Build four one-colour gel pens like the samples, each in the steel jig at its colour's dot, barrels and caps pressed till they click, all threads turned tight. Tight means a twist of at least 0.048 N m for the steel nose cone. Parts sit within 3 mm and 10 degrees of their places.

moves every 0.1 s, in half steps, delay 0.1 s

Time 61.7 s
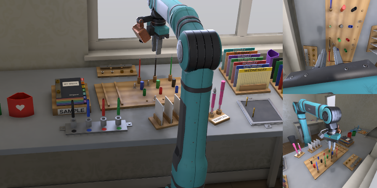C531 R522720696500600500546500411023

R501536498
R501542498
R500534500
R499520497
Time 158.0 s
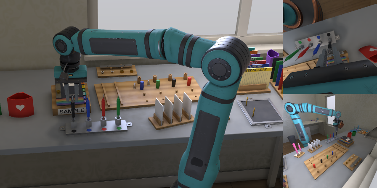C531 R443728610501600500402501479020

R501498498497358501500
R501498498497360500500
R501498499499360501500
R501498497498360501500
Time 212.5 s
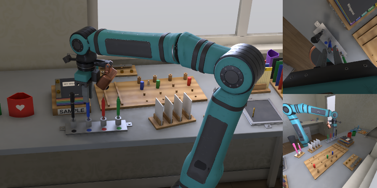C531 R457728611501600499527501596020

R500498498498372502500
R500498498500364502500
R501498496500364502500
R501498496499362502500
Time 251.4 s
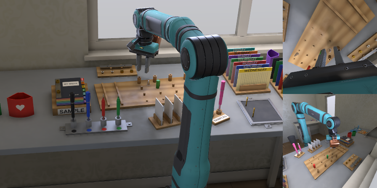C531 R509736682499600499409500542025

R530570535502478499500
R514548514
hold
hold
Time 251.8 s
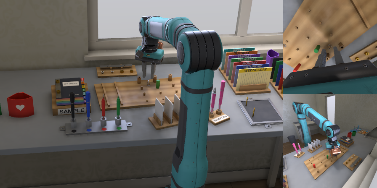C531 R514747688500600499405500531025

hold
hold
R502518499502500499500
R502536499
R502542499
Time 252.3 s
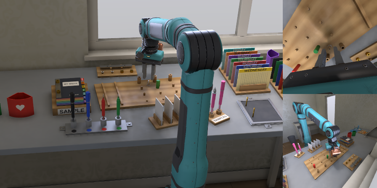C531 R515749688500600500405500531025

R501532497
R501520497
R501510497
R501504497
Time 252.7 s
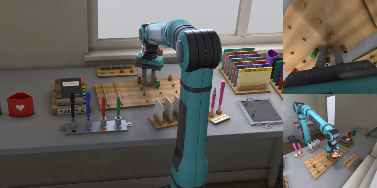C531 R515754688500600500405500531025

hold
R499500498500498500475
hold
R500498500
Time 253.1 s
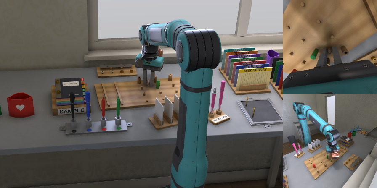C531 R515755688500600500405500530011

hold
hold
hold
R500474494500498500500
R496450487500494500500
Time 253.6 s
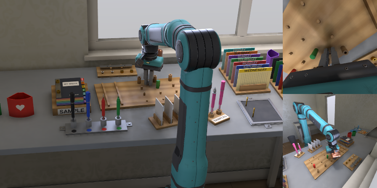C531 R515755688500600500405500530010

R480426464500482500500
R464418438500472500500
R452418416500466500500
R446422404500462500500
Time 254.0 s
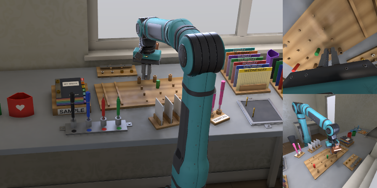C531 R511744682500600500402500519010

R442428396500462502500
R440434394498460502500
R438438391498460502500
R436442390498460500500
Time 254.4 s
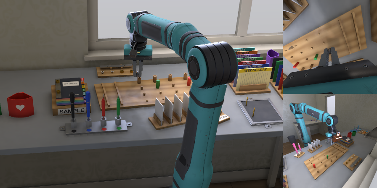C531 R501732665500600501400500497010

R437444390498462500500
R435446387498462502500
R435450387498460502500
R434454386498460501500
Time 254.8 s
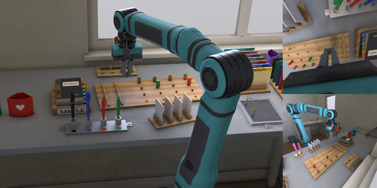C531 R490723647500600501403501474010

R434458384498460501500
R434462384497462501500
R433472384497462501500
R435484389497464501500
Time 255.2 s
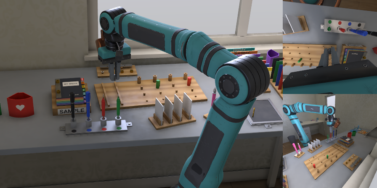C531 R479716628500600500412500453010

R450510414497470501500
R468532443499480502500
R484534471
R493522490500496500500
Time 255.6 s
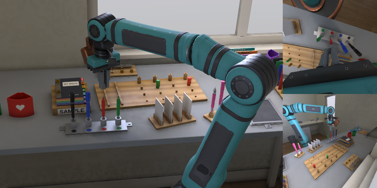C531 R471718614500600500421500439010

R498506496
hold
hold
R501508496
R501520496
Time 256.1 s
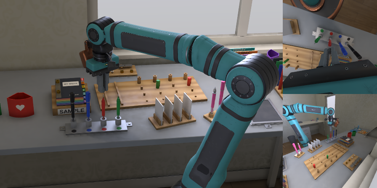C531 R471719614501600500421500438010

R501534496
R500540497
R500536497
R500528497
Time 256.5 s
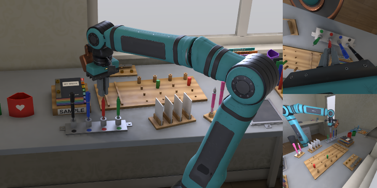C531 R471724613501600500421500438010

R501516498
R501510498
hold
hold
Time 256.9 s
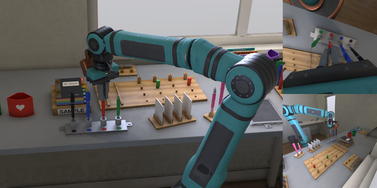C531 R471728613500600500421500438010

hold
R500502497500542500500
R500502497500584500500
R500502497500618500500
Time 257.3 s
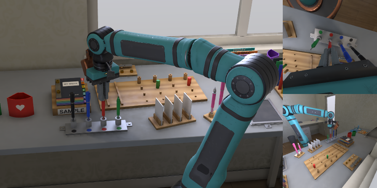C531 R471728613500600500415500447010

R501502498500628500500
R501502498500630500500
R500502498500632498500
R500502498500632498500
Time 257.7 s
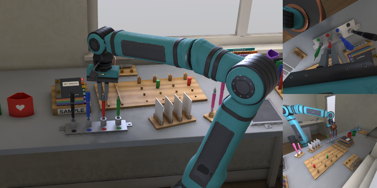C531 R471728613500600500400500508010

R499502498499632498500
R501502497499632498500
R500502497499632498500
R500502497499632499500
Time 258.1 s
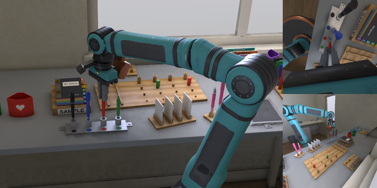C531 R471728613500600500441500581010

R501502498499632497500
R501502498499632497500
R500502498500624498510
R500502496500588498500
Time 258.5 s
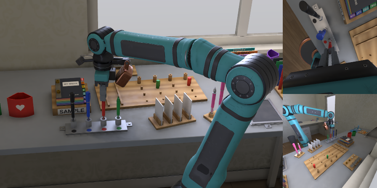C531 R471728613500600500513500599012

R501500496500548500500
R501498497
R501498497500498500500
R499498498500454500500
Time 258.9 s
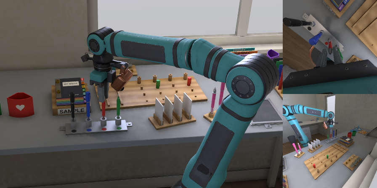C531 R471729613500600500542500591020

R499496498500408500500
R500496500500376500500
R502496500500362500500
R500498498500360500500
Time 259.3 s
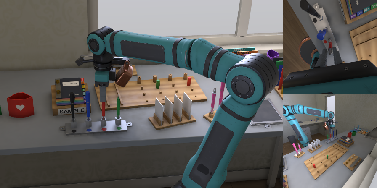C531 R471728613500600500492500600020

R500498498500358502500
R501498498499358502500
R501496498499358502500
R500496497500358500500
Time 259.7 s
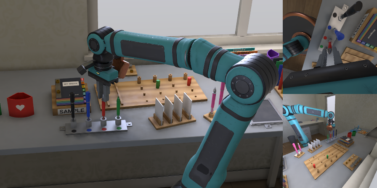C531 R471728613500600499421501562020

R501496497501358502500
R501498497501356502500
R502498498500356502500
R500498498500358500500
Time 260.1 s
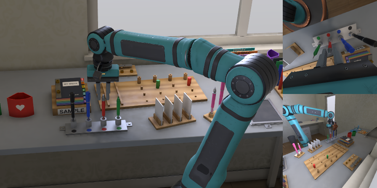C531 R471728613500600499401500483020

R501498498500358500500
R499498497499358502500
R500498497499358502500
R499498498498358501500
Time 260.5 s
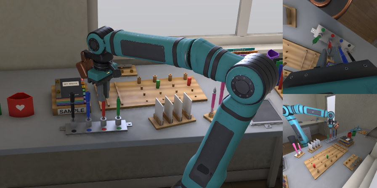C531 R471728613501600499447500415020

R500498500500358500500
R500498500500358502500
R502498498500358502500
R500498498500358502500
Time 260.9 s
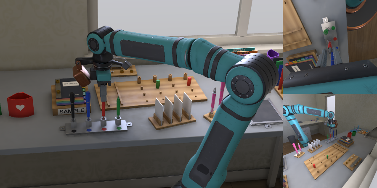C531 R471728614501600500516500401020

R501498498500358500500
R499498497500358500500
R500498497500364500500
R501498497500404500500
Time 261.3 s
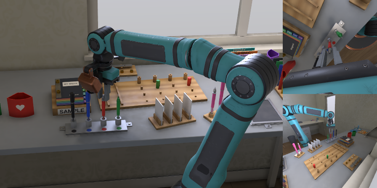C531 R471728613500600500589500455020

R499500498500448500500
hold
hold
hold
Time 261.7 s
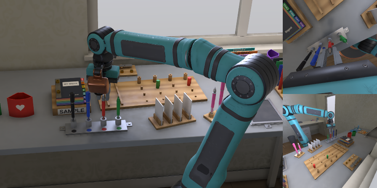C531 R471728613500600500599500486020

hold
R502498498500500500480
hold
hold
hold
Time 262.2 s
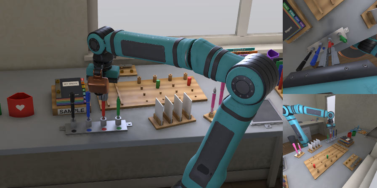C531 R471728613500600500599500486011

R500498498500526498500
R500498498500570498500
R500498498500610498500
R501498498500632500500
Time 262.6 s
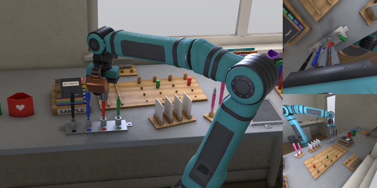C531 R471728613500600500596500472010

R501498497500640500500
R502498499502642499500
R501498498500642497500
R501498498501642498500
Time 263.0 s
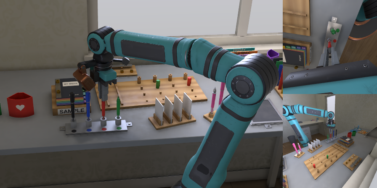C531 R471728613500600499547500412010

R501498498501642498500
R500498496500642498500
R502498498500642498500
R501498497502642499500
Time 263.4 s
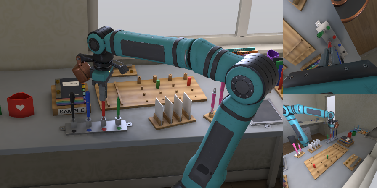C531 R471728614500600499467499406010

R501498497502642499500
R500498497501642499500
R500498497500642497500
R501498498499642497500
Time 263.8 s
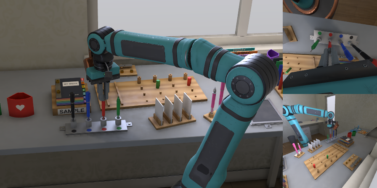C531 R471728613500600500408500461010

R500498498500642498500
R502498498500642498500
R502498498500642498500
R501498497499644498500
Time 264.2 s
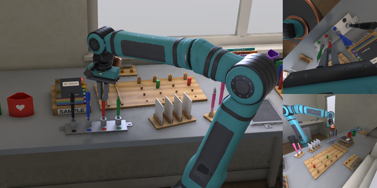C531 R471728614500600499409500542010

R500498497500644497500
R500498497500642497500
R501498498499642497500
R501498498499642497500
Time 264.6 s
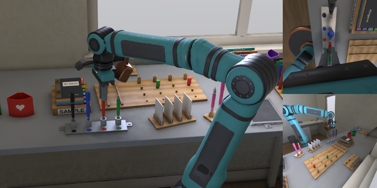C531 R471728614500600500470500595010

R500498498500618498510
R500498498500574500500
hold
R501498497
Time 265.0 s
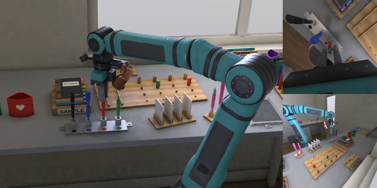C531 R471728614500600500539500592020

R501498497500476500500
R501498497500430500500
R501498497500390500500
R499498498500368500500
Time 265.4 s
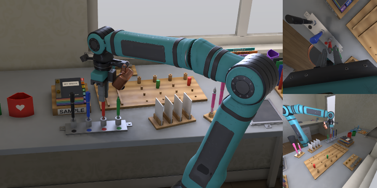C531 R471728613500600499530501596020

R500498498500360500500
R500498498500358500500
R501498498500358500500
R499498497499358502500
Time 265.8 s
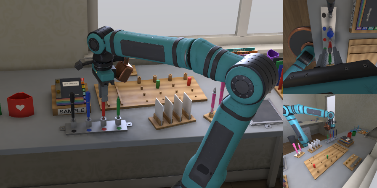C531 R471728614500600499453501588020

R500498497499358502500
R500498497500358503500
R501498497501358502500
R501498498500358502500
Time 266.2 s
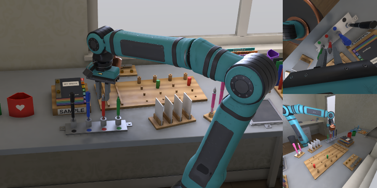C531 R471728613501600499403501525020

R500498498500358502500
R500500498500358502500
R501500498499358502500
R501498498500358500500
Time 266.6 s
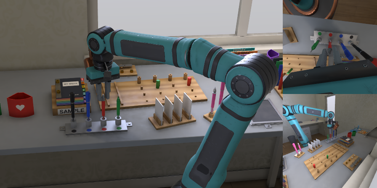C531 R471728613500600499417500445020

R500498497500358500500
R499498498501358502500
R499498498499358503500
R500498498498358502500
